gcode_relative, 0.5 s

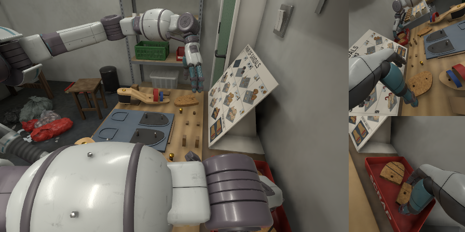R 1079 -190 24, 0 0 -100, 80 60 1, 77, tips 21 8 153, 30 104 155, 6 106 155. L 882 325 116, 1 -2 -100, -44 90 -2, 119, tips 22 14 152, 30 -130 153, 6 -130 154. Base. Camera 949 -414 463, -15 79 -59, 98 19 0

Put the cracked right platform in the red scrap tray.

T1 G91 G1 X0.0 Y0.0 Z0.0 A0.0 B0.0 C0.0 S62.4
T1 M100 (thumb) -2.5 -29.1 6.9
T1 M100 (index) 0.0 19.0 4.0
T1 M100 (middle) 0.6 10.9 3.2
T2 G91 G1 X-0.3 Y1.0 Z-20.8 A0.0 B0.0 C0.0 S109.6
T2 M100 (thumb) 0.3 -7.6 0.6
T2 M100 (index) 0.2 9.4 1.2
T2 M100 (middle) -0.1 6.1 0.1
